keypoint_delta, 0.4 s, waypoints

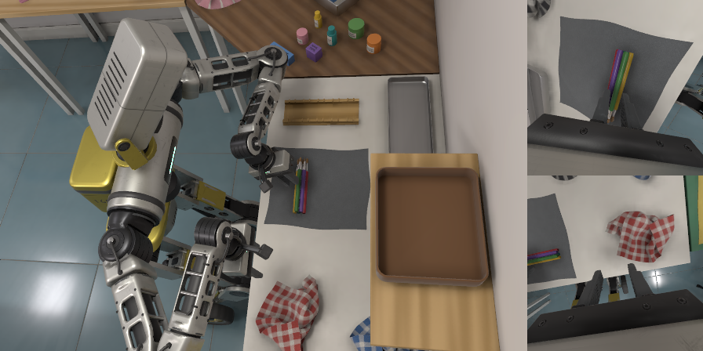R -201 1062 326, 26 97 -2, -8 0 -100, 45. L -130 1161 586, 42 91 -5, -90 42 9, 19. Base. Camera 1222, -15 88 46, 98 17 0

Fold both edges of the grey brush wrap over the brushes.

R502514518486503500506501508 L501502509489502502491506502 B500500500
